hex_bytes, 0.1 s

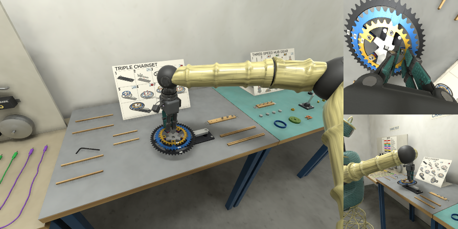R -10 446 527, 1 100 0, -46 0 89, 16. Base. Camera 1384, 0 59 81, 100 0 0

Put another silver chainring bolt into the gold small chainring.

7EE80078F8008017D7D44800800800
